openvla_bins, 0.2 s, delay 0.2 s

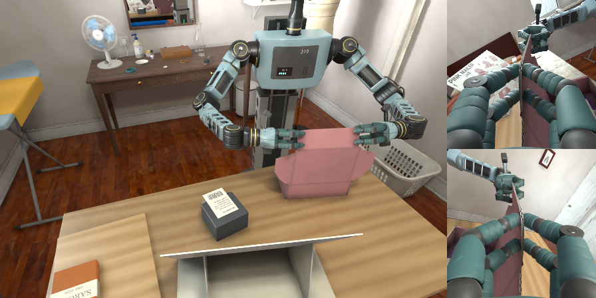R 251 -32 850, 100 4 -8, -9 18 -98, 0, tips 19 -7 128, 19 6 127, -19 6 127, -19 -7 128. L 434 -43 858, -97 15 -17, -19 -15 97, 0, tips 19 7 130, 19 -6 130, -19 -5 130, -19 8 129. Base. Camera 1520, -2 -80 -60

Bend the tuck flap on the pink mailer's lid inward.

128 128 131 101 130 127 0 128 128 128 128 128 128 128 128 128 128 128 128 127 129 132 100 130 127 1 128 128 128 128 128 128 128 128 128 128 128 128 128 128 128
